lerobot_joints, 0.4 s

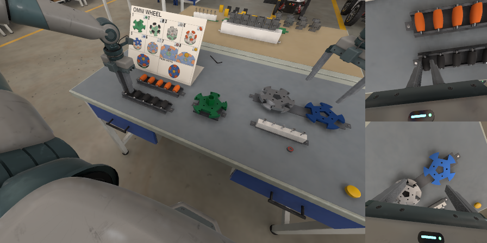R joints 100 26 -100 56 -79 90 -106, 777 -252 137, 0 0 -100, -70 -72 0, 128. L joints -39 116 16 106 104 -60 25, 510 526 38, 1 0 -100, 1 -100 0, 25. Torso joints 607. Base. Camera 122 35 524, 54 27 -80, 45 -89 0
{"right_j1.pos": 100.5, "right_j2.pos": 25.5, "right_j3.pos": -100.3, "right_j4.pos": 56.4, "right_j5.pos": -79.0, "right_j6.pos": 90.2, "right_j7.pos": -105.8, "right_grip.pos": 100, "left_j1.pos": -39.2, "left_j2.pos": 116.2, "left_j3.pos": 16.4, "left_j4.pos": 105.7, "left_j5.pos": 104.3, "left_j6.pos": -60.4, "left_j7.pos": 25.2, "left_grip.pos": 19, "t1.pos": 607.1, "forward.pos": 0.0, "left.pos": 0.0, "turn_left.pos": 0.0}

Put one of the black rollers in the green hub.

{"right_j1.pos": 100.4, "right_j2.pos": 25.6, "right_j3.pos": -100.3, "right_j4.pos": 56.4, "right_j5.pos": -79.0, "right_j6.pos": 90.1, "right_j7.pos": -105.9, "right_grip.pos": 100, "left_j1.pos": -36.2, "left_j2.pos": 122.5, "left_j3.pos": 18.5, "left_j4.pos": 110.5, "left_j5.pos": 105.5, "left_j6.pos": -63.2, "left_j7.pos": 30.7, "left_grip.pos": 0, "t1.pos": 607.2, "forward.pos": -0.1, "left.pos": 0.1, "turn_left.pos": 0.0}
